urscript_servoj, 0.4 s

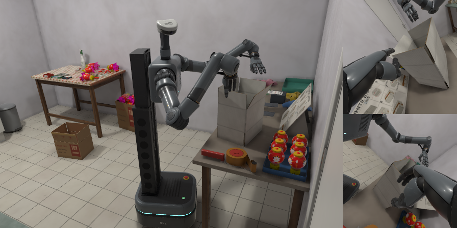R joints 20 61 22 124 118 -102 -27, 420 -258 367, 1 13 -99, 14 98 13, 50, tips 17 14 123, 27 80 124, 6 80 124, -16 81 121. L joints 53 46 -12 83 101 -92 -45, 630 182 328, 3 -27 -96, -13 95 -27, 50, tips 33 -82 88, 33 -143 96, 6 -153 102, -22 -144 97. Torso joints 633. Base. Camera 329 -1570 820, -15 90 -40, 99 14 -5
servoj([0.3510, 1.0638, 0.3907, 2.1664, 2.0577, -1.7839, -0.4640]) # right
rq_move(122) # right
set_thumb([0.017, 0.014, 0.123]) # right
set_index([0.027, 0.080, 0.124]) # right
set_middle([0.006, 0.080, 0.124]) # right
set_ring([-0.016, 0.081, 0.121]) # right
servoj([0.9237, 0.8037, -0.2054, 1.4428, 1.7640, -1.6104, -0.7845]) # left
rq_move(123) # left
set_thumb([0.033, -0.082, 0.088]) # left
set_index([0.033, -0.143, 0.096]) # left
set_middle([0.006, -0.153, 0.102]) # left
set_ring([-0.022, -0.144, 0.097]) # left
set_torso([0.633])
set_base([0.000, 0.000, 0.0000])

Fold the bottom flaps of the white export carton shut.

servoj([0.3586, 1.0637, 0.3763, 2.1566, 2.0509, -1.7814, -0.4692]) # right
rq_move(121) # right
servoj([0.9282, 0.8001, -0.2089, 1.4297, 1.7612, -1.6107, -0.7914]) # left
rq_move(122) # left
set_thumb([0.027, -0.082, 0.094]) # left
set_base([0.003, 0.000, -0.0011])
